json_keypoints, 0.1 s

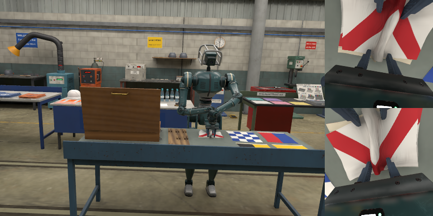R 342 -7 5, 13 -1 -99, -6 -100 0, 42. L 448 -18 5, -12 0 -99, 6 100 0, 45. Base. Camera 2491 -476 663, -98 1 -20, 0 100 3
{"right": {"points": [325.6, -6.2, 124.0, 343.3, 23.8, 5.0, 339.8, -37.9, 5.0]}, "left": {"points": [463.3, -18.4, 123.9, 450.4, 14.3, 4.7, 446.3, -50.3, 5.0]}, "base": [0.0, 0.0, 0.000]}

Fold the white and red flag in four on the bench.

{"right": {"points": [325.3, -7.5, 120.0, 342.9, 22.3, 1.0, 339.5, -39.2, 1.1]}, "left": {"points": [463.2, -17.6, 120.4, 449.9, 12.8, 1.2, 446.1, -47.4, 1.5]}, "base": [0.0, -0.2, 0.000]}
